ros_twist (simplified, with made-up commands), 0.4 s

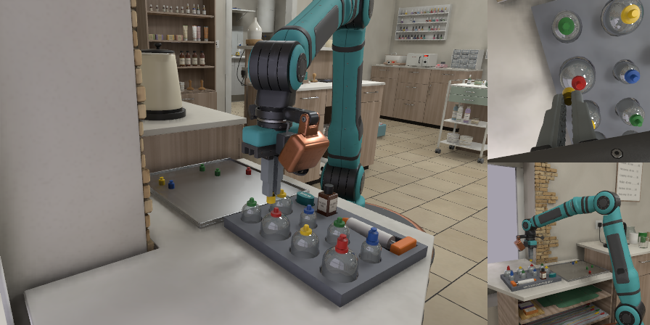R 592 441 842, 0 -1 -100, -97 -22 0, 9. Camera 903 1016 1096, -38 -87 -30, -92 40 2

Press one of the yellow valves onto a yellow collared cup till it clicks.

twist: {linear: {x: -0.056, y: 0.128, z: -0.019}, angular: {x: 0.00, y: 0.00, z: 0.00}}
gripper: {position: 0.000}
